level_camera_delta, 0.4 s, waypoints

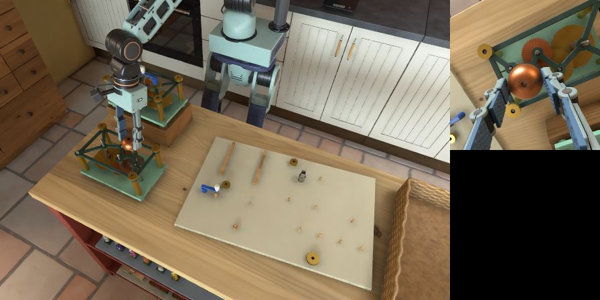R -275 692 609, -13 97 -20, -81 1 59, 50. Base. Camera 1703, 1 77 63, 100 -1 0

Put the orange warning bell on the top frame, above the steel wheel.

R500503500500501500490
